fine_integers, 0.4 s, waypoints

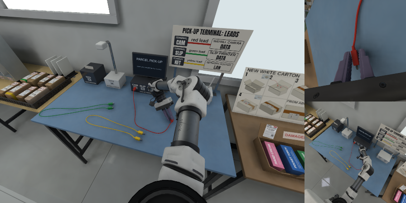R 739 57 23, -44 -59 -68, -1 76 -65, 16. Base. Camera 248 24 626, 69 21 -69, 29 -96 0
73940,5663,2303,-1990,-25342,9412,1562,0,0,0

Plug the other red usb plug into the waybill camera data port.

73867,5746,2116,-1544,-25942,7449,1607,-2,-4,-3
